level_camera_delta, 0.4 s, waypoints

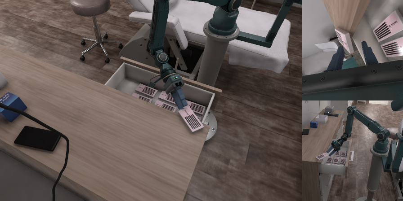R 130 700 532, 39 44 -81, -19 90 39, 43. Camera 851, 0 78 62, 100 0 0

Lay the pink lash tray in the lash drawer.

R518499464500500500465
